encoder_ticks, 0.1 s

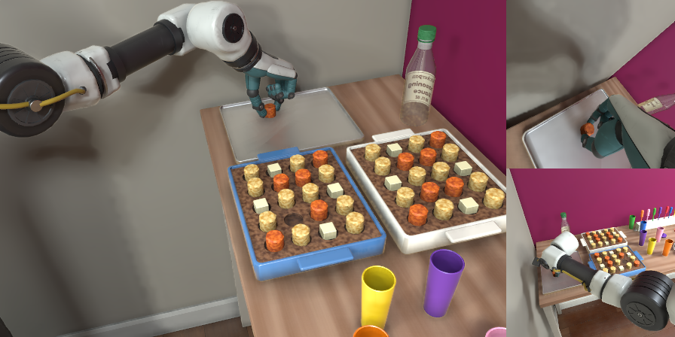R joints 59 -8 39 -13 -56 14, 731 -155 22, -1 1 -100, 100 -9 -1, 8, tips 15 30 124, 15 63 125, 6 44 72, -10 40 63, -21 39 56. Torso joints 259. Base. Camera 201 -731 487, 50 61 -61, 73 -68 -8
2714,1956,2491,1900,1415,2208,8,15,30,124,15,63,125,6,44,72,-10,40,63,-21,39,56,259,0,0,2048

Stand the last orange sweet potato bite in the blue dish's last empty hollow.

2707,1955,2517,1902,1400,2200,0,16,40,122,16,55,123,6,44,69,-10,40,61,-21,40,55,259,0,0,2048
